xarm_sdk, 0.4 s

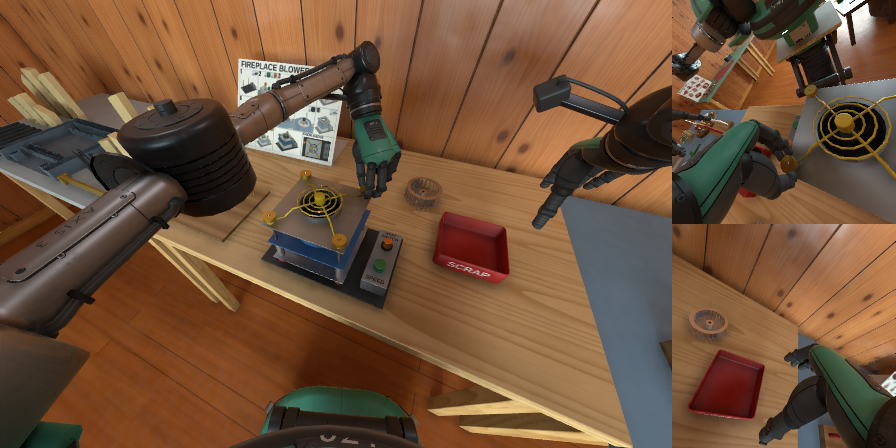R 441 -323 221, 0 0 -100, 82 -57 0, 96, tips 15 -12 123, 21 106 124, 4 106 125, -13 107 122, -28 104 102. L 525 -30 167, 2 0 -100, 91 43 1, 22, tips 15 -28 124, 24 -65 126, 6 -65 126, -10 -41 66, -22 -40 59. Base. Head 4 41. Camera 142 6 481, 65 5 -75, 7 -100 -1
right.set_servo_cartesian([440.5, -322.9, 220.7, -179.8, 0.1, 55.1])
right.set_gripper_position(850)
right.move_thumb(15.0, -12.0, 123.1)
right.move_index(21.1, 105.6, 124.2)
right.move_middle(4.0, 106.2, 125.3)
right.move_ring(-12.5, 106.7, 121.6)
right.move_little(-28.1, 104.4, 102.2)
left.set_servo_cartesian([524.9, -30.5, 166.8, 179.3, 0.6, 115.2])
left.set_gripper_position(191)
left.move_thumb(15.2, -28.1, 124.3)
left.move_index(24.1, -64.7, 126.2)
left.move_middle(6.3, -64.6, 126.0)
left.move_ring(-9.7, -40.7, 66.4)
left.move_little(-21.5, -39.6, 59.2)
base.move(0.0, 0.0, 0.0)
head.move(4.0, 41.1)

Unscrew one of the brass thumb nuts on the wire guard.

right.set_servo_cartesian([440.9, -322.8, 220.5, -179.8, 0.1, 55.1])
left.set_servo_cartesian([526.0, -29.5, 166.5, 179.5, 0.6, 135.7])
left.set_gripper_position(31)
left.move_thumb(16.3, -42.9, 119.9)
left.move_index(22.5, -52.6, 122.4)
left.move_middle(6.3, -56.1, 122.4)
left.move_ring(-9.7, -40.7, 63.9)
left.move_little(-20.5, -39.6, 56.2)
base.move(0.1, 0.0, 0.0)
